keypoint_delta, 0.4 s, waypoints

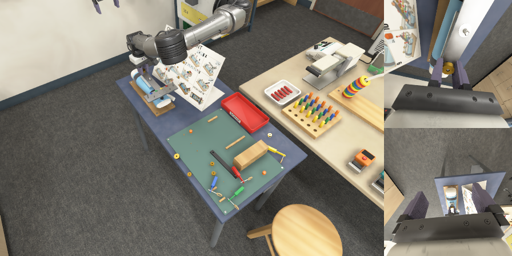R -446 586 1228, 0 100 0, 76 0 64, 94. L -263 786 969, -1 100 2, -71 1 -71, 23. Base. Camera 927, 0 80 60, 100 1 0

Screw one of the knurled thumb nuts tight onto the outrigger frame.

R501501500 L500501499490500489510500511 B499500500
